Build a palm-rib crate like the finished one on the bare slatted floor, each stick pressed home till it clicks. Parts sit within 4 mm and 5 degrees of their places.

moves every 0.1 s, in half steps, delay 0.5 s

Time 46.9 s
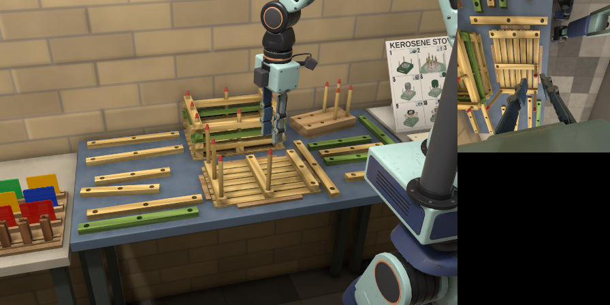C530 R521626499498600502550503413034e576496462

R555508592500474498500
R556510590500474498500
R554510588500474500500
R556510590500474500500
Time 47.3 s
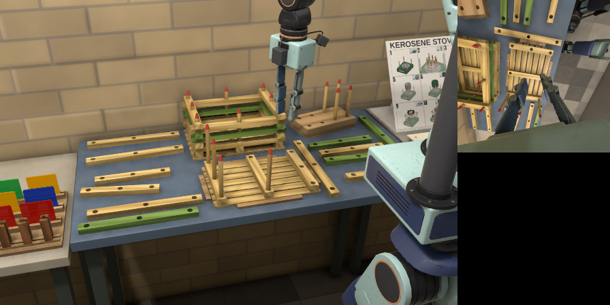C530 R532621517498600501564502423034e581495468

R556512590502476499500
R554512588502476499500
R554512588500474498500
R556512588500474498500
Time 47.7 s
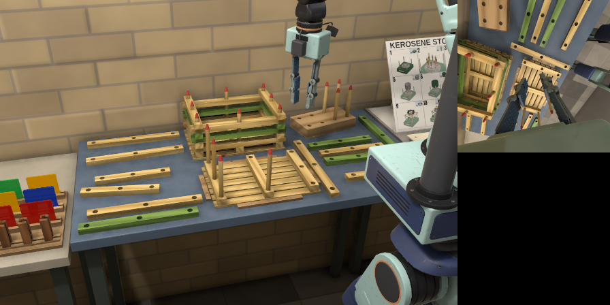C530 R545623537499600500577501437034e581498478

R556514590502476499500
R556514590502476500500
R554514588502476500500
R555516586502476499500
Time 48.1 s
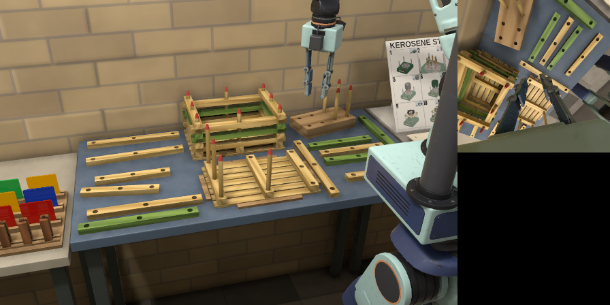C530 R557625556499600499588501453034e583503491

R546518573500478498500
R535518556500484498500
R522512536502490500500
R507504514
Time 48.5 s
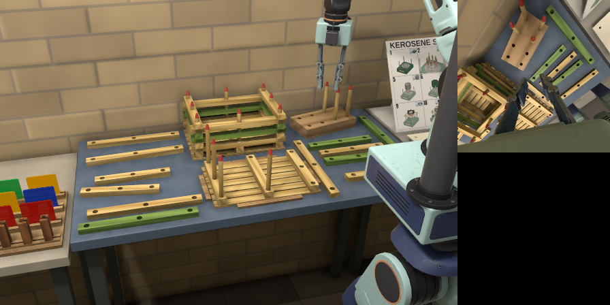C530 R569628576499600499596500471034e586511505

hold
R499500498
hold
hold
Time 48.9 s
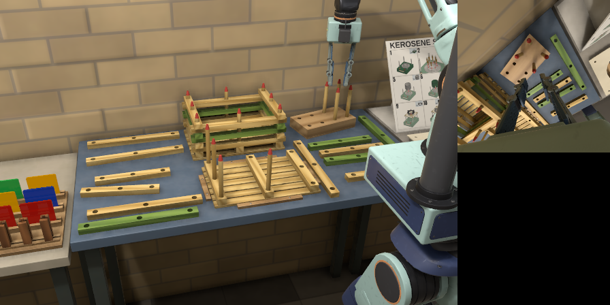C530 R580632592501600498599499487034e591521517

hold
R498518501
R500538502
R500554500
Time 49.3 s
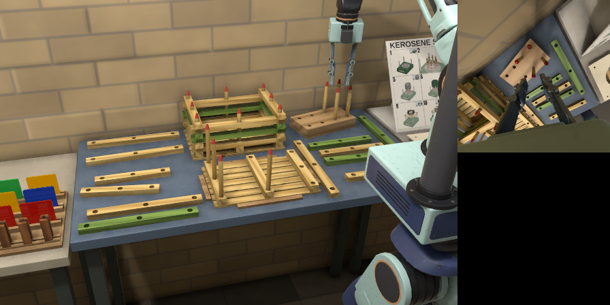C530 R581633594500600499599500489034e591522518

R500560500
R500556500
R500546500
R500526500
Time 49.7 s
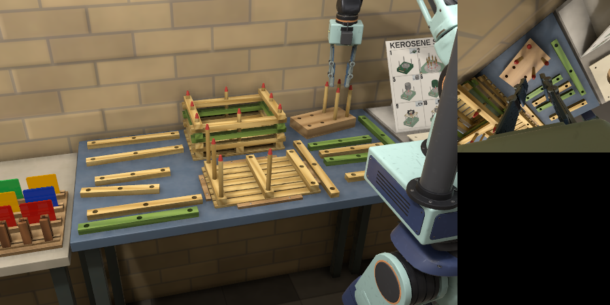C530 R580635594500600499599500488034e591522518

hold
hold
R500500498500500500466
hold
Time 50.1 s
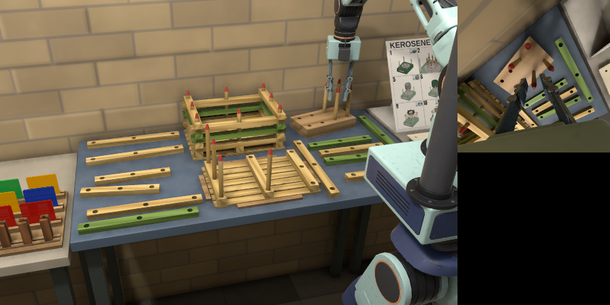C530 R581648594500600499599500488034e590528522

hold
hold
hold
hold
hold
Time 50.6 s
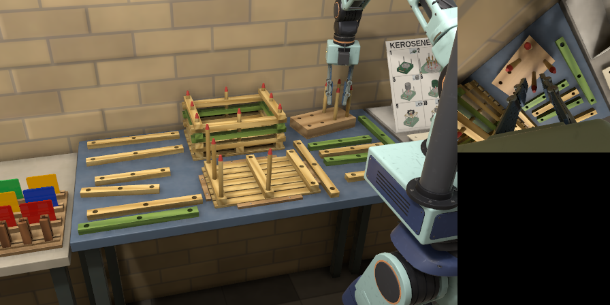C530 R581650594500600499599500488033e590529523

hold
R500480500
R500460500
R500446500
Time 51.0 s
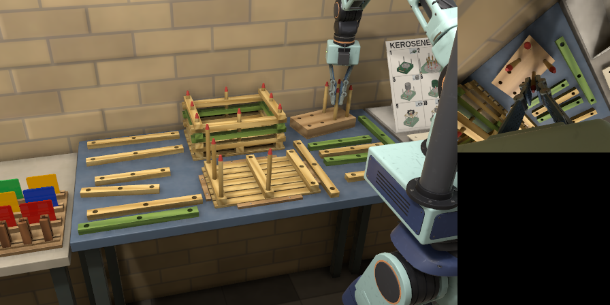C530 R581650594500600499599500488011e590529523

R499440498
R493434480
R486434455
R475454428
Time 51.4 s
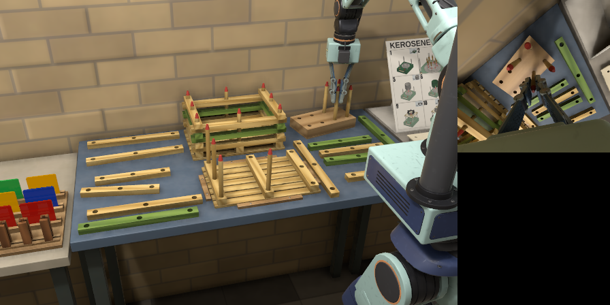C530 R581647594500600499599500488010e590528523

R468480405
R464498396
R464502396
R466506399
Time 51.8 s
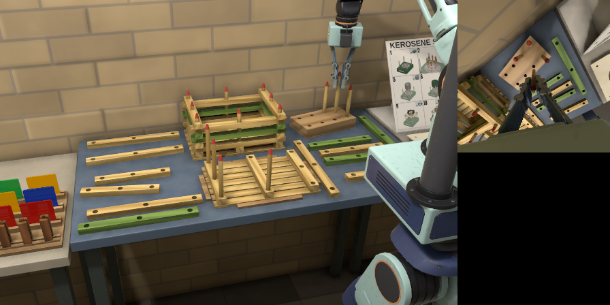C530 R579633591500600500599500488010e591521517

R466510399
R464512396
R464512396
R466514399
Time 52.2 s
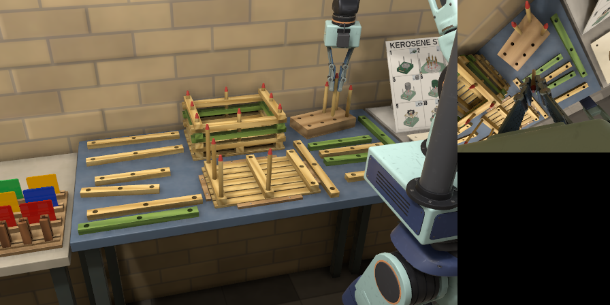C530 R572629570500600500599500488010e589508503

R464514396
R466514399
R466516399
R466518399
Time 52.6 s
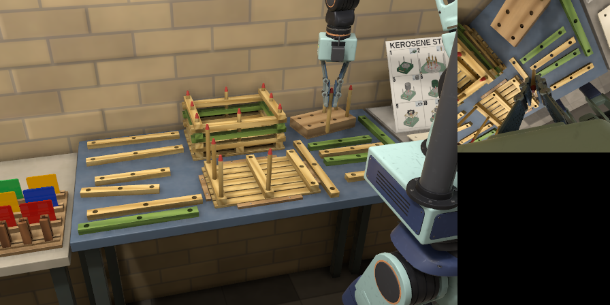C530 R565631548500600500599500488010e588501490

R467518403
R474518421
R482516448
R490510475
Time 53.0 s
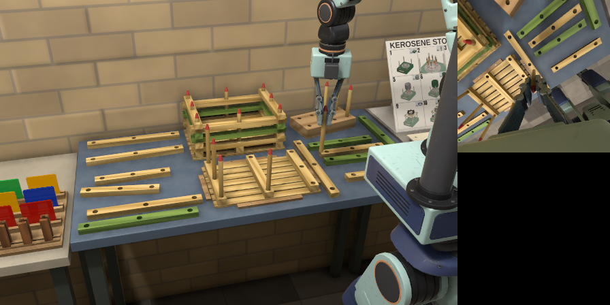C530 R558634528500600500599500488010e587497479

hold
R500500500
hold
hold
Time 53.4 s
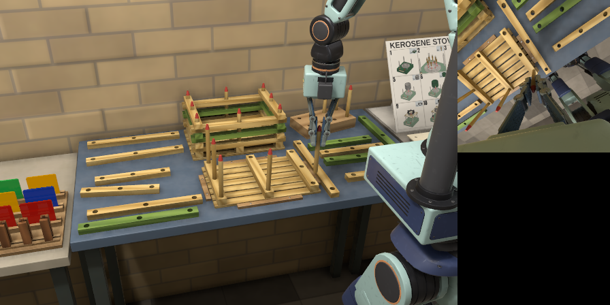C530 R551638506501600500599499488010e585495472

R500510500500498502500
R502520500
R502524500500500502500
R500524500
R500526498
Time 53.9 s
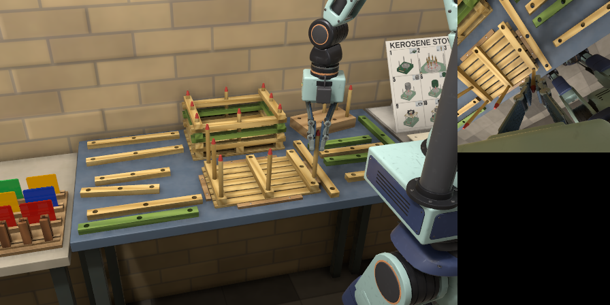C530 R550639504500600499599499488010e584495472

R500526498
R500526500
R500524500
R500520500
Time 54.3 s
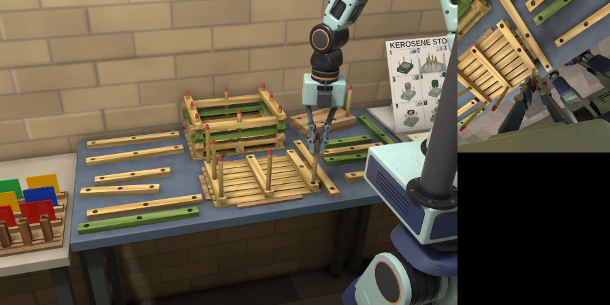C530 R550643504499600499599501489010e582496474

R500512498
R500508500
R498504500
hold
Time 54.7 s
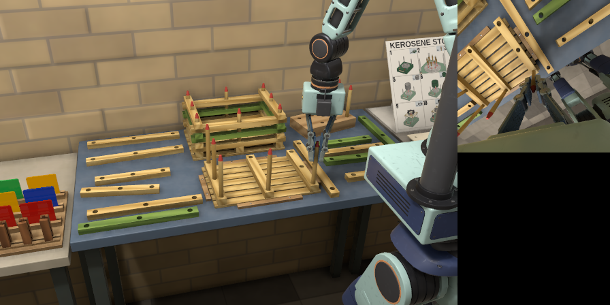C530 R550648504499600499599501489010e578499477

hold
hold
R500504500500500502523
hold
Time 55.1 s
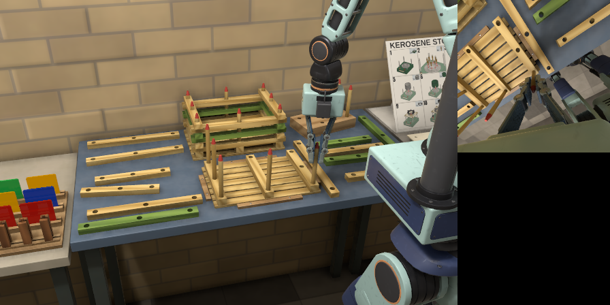C530 R550649504499600499599501489010e578499478

R500504500
hold
hold
R500498500
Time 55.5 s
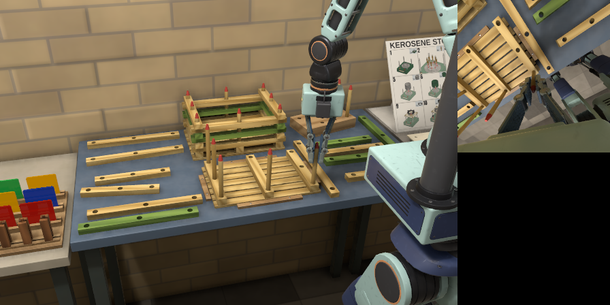C530 R550649504499600499599501489011e578499478

R500486500
R500464500
R502438500
R501416502500500498500
R505416522500508498500
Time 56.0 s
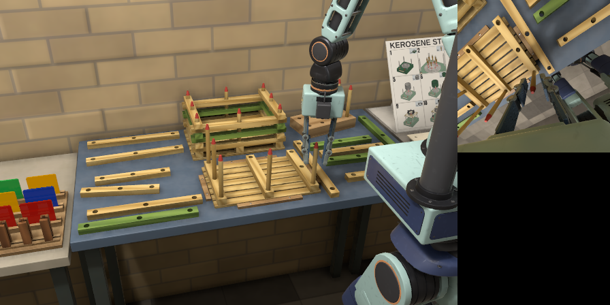C530 R550649504499600499599501489034e578499478

R512438559500520498500
R519464587498530500500
R522482600498534500500
R524492601500534498500
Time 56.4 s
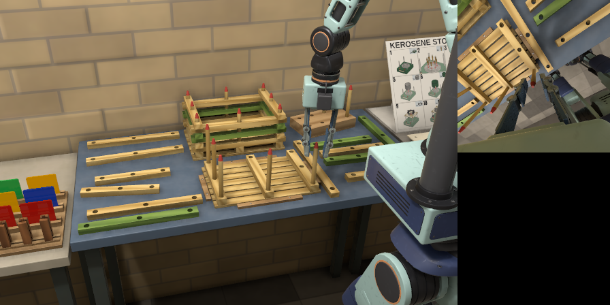C530 R550641504498600499599501489034e584496473

R524498603502534499500
R522502600502534499500
R522502602500534500500
R522504600502534500500
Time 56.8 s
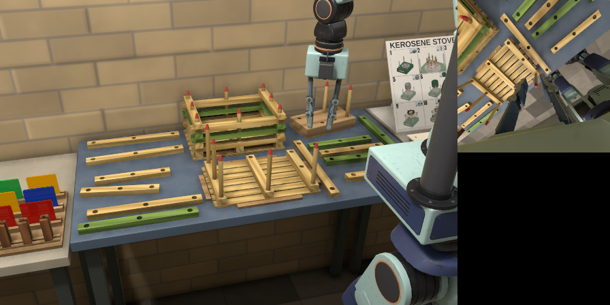C530 R552627515499600499597501476034e591493469

R524506601502534499500
R524506601502534499500
R522506600502534500500
R523506598502534500500
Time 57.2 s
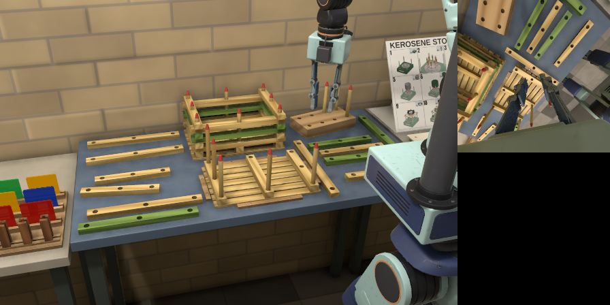C530 R558626537500600499587500451034e587497480

R522508600502534500500
R522510600500534500500
R522508600500534500500
R523508598502532499500
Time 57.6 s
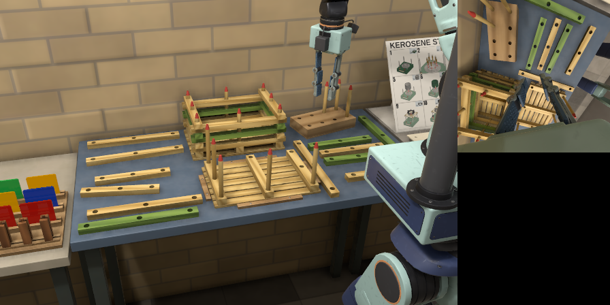C530 R563627560500600499572499430034e583504493

R523510597502532499500
R518514585502528500500
R514516565504522501500
R509510539504514501500
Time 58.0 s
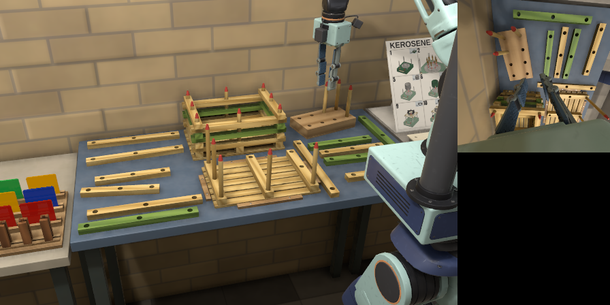C530 R568629582500600498551499414034e580516508

hold
R500500502
hold
hold
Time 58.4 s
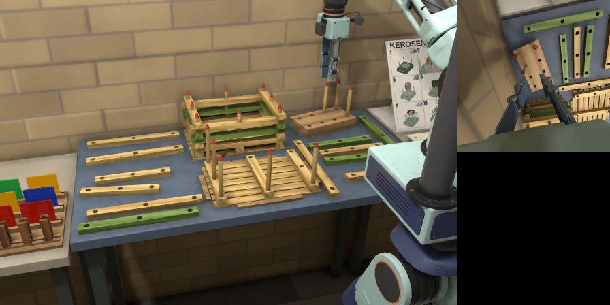C530 R573631602501600498529498404034e581532522

hold
R500518502
R501538504
R501554504
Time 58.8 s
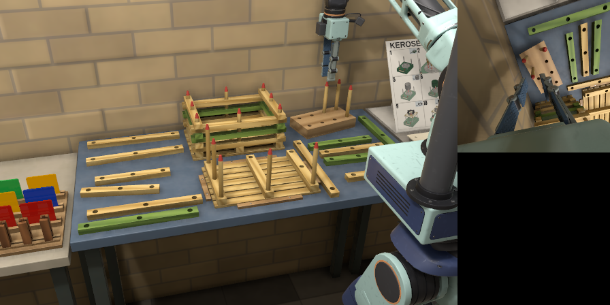C530 R574633607500600499523499403034e582536525

R500558502
R500554500
R500544500
R500524500
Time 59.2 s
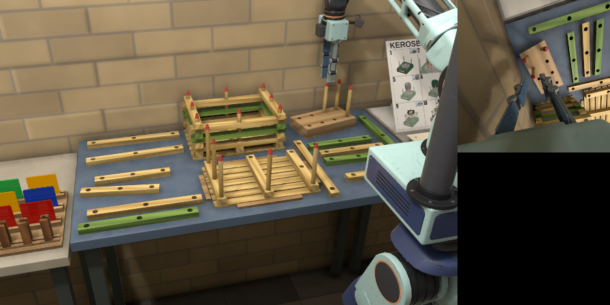C530 R574636608500600500523499403034e582537525

R500508500
hold
hold
R500500500500500500466
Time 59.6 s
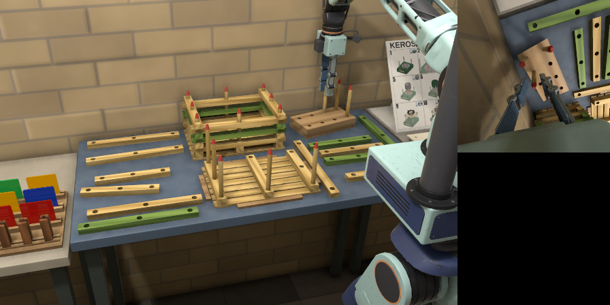C530 R574648608500600499523499403034e581543528

hold
hold
hold
hold
hold
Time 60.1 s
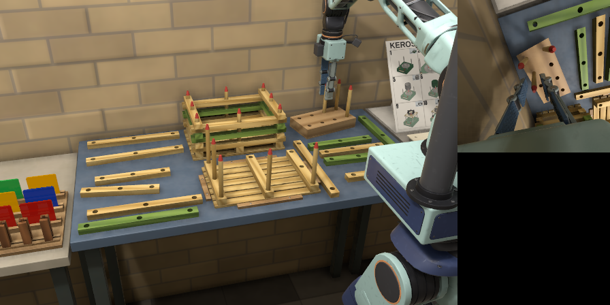C530 R574650608500600500523500403034e581544529

hold
hold
R500480500
R500458500
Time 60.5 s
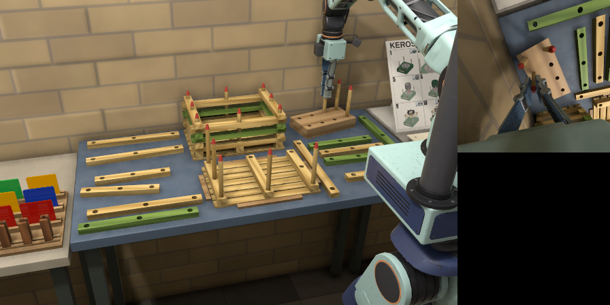C530 R574650608500600500523499403011e581544529

R500444498
R497440497
R487428486
R474420471
R455426450500500500500
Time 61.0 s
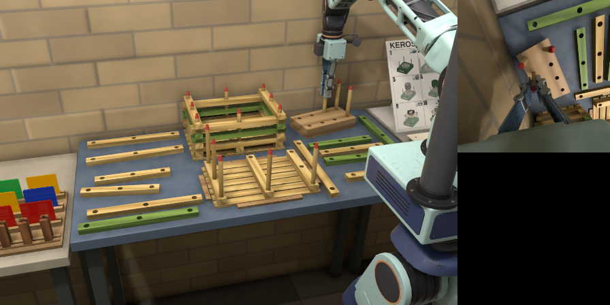C530 R574648608500600499523499403011e581543528

R439444431
R432456425
R430460425
R431464423
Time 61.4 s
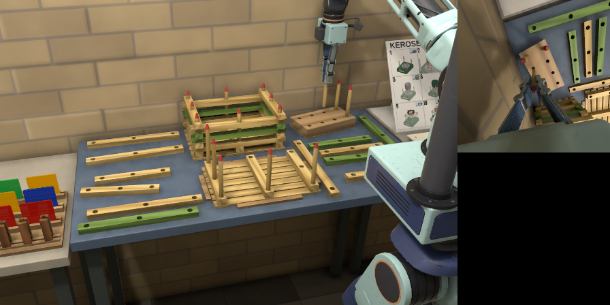C530 R573635607500600500523500403011e581536524

R429466422
R427468420
R429470422
R429474420
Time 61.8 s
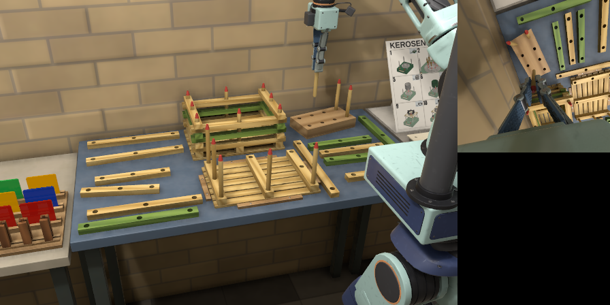C530 R560621593500600500523500403011e576522512

R427478420
R426486417
R425496419
R429514422
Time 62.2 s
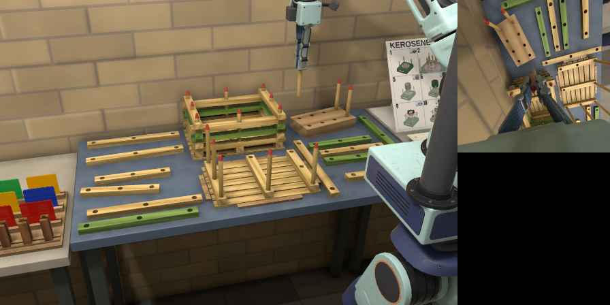C530 R545613576500600500523500403011e572513498

R430530425
R440556433
R452578447
R469596467
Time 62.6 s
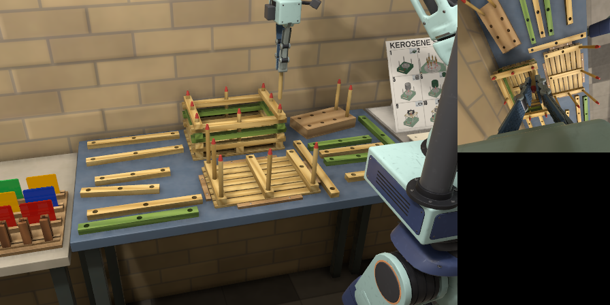C530 R529608558500600500523500403011e569507487

R484600483500500502500
R495584495
R500558498
R500530500
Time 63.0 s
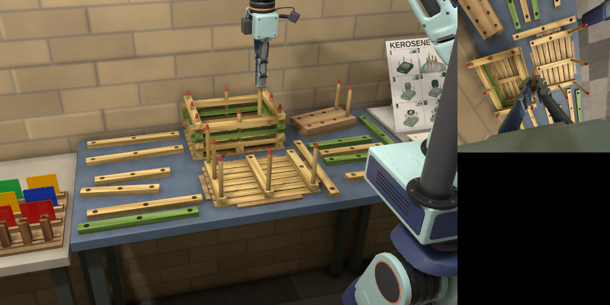C530 R515613544500600500523500403011e563508480

hold
R500500500
hold
hold
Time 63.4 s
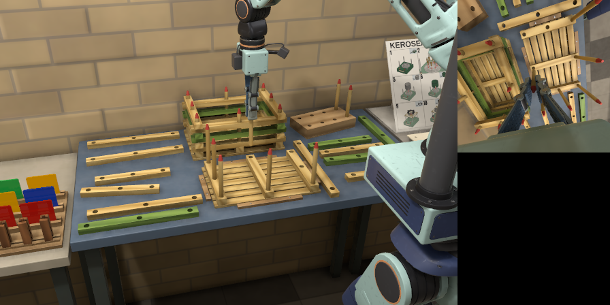C530 R509636537500600499523499403011e555515483

R500508500
R502518500502500500500
R502524500
R500524498
R500526500
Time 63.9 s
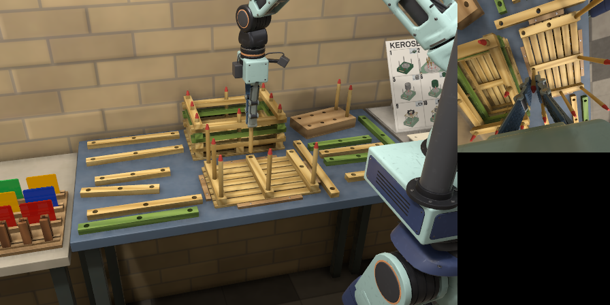C530 R509640537500600500523500403011e554516484

R500526500
R500526498
R500526498
R500520498
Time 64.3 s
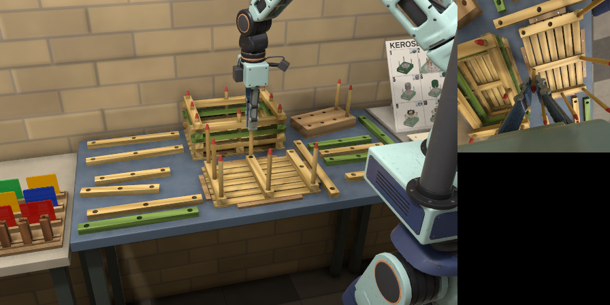C530 R510643538500600500523500403011e553518484

hold
R500508500
R500502500
hold
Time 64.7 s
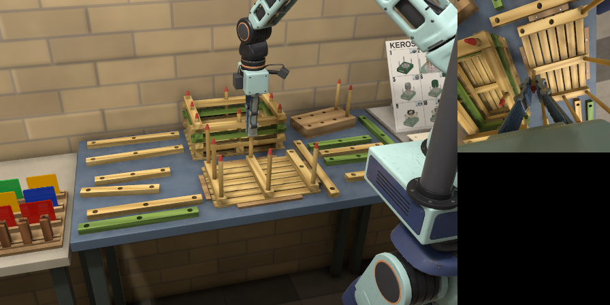C530 R510647537500600501523501403011e551520485

hold
hold
R500502500500500500523
hold
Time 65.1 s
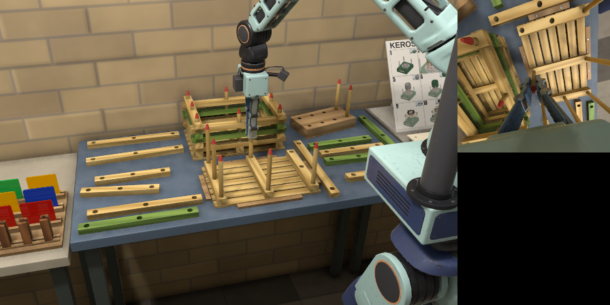C530 R510649537500600501523501403011e551520486

R500500500
hold
hold
hold
R500488500
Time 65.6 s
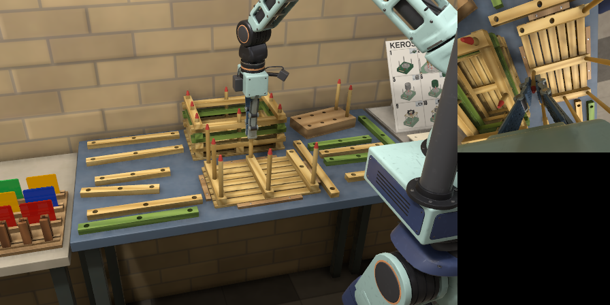C530 R510649537500600501523501403013e551521486

R500464500
R502436500
R502414500
R516418512500490500500
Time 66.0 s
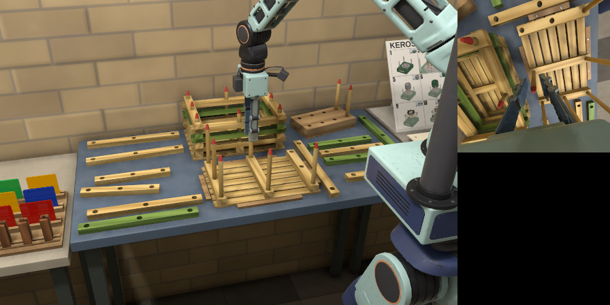C530 R510649537500600501523501403034e551521486

R542440531499478498500
R561462546499468498500
R563480551500464500500
R564488549500464500500
